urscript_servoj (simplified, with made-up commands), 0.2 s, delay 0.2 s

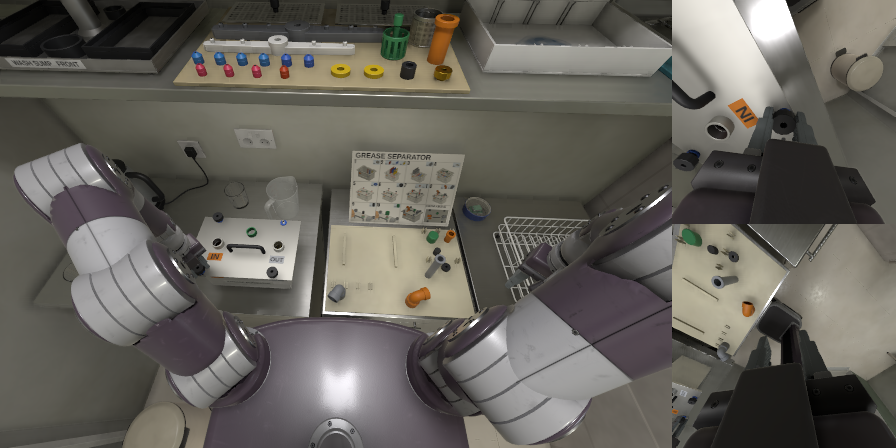R joints 53 -12 31 119 0 43 -9, 218 -395 357, 0 0 -100, -70 -71 0, 42. L joints 41 25 38 98 0 20 -170, 321 419 183, 0 0 -100, -78 63 0, 31. Torso joints 939. Base. Camera 12 3 902, 55 2 -83, 3 -100 0
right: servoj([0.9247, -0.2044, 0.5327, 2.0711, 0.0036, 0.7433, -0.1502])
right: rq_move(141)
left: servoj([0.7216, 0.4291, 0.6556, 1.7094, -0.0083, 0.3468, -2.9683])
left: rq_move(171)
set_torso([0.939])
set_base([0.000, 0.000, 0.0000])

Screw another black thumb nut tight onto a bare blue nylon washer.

left: servoj([0.7242, 0.4261, 0.6600, 1.7140, 0.0079, 0.3347, -2.9884])
left: rq_move(131)
set_base([0.000, 0.000, 0.0001])
